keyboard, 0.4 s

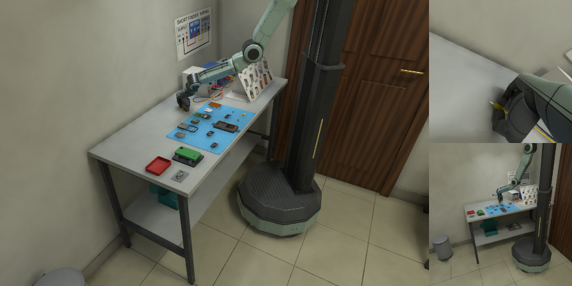R -195 871 1550, 3 100 2, -55 0 83, 0, tips 22 42 128, 25 67 130, 8 52 86, -14 49 77. Base. Camera 1668, -1 59 81, 100 1 0

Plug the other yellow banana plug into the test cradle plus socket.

> r14 thumb 0 1 0 index 0 -1 0 middle 0 0 -6 ring 0 1 -4
